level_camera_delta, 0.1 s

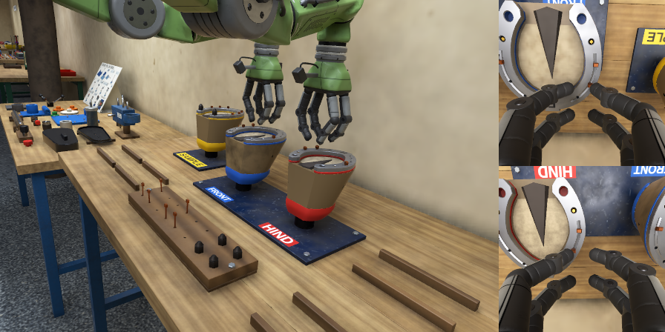R 159 173 713, 0 100 0, -60 0 80, 17, tips 19 -17 146, 18 17 147, -18 16 146, -18 -16 146. L 42 174 872, 0 100 0, -60 0 80, 18, tips 18 17 147, 18 -17 146, -18 -16 146, -18 16 146. Base. Camera 346, 2 33 94, 100 -6 0

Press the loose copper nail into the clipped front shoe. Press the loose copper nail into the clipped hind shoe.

R496503504500500500501t500500500i500500500m500500500r500500500 L505502495500501500501t500500500i500500500m500500500r500501500 B500500500
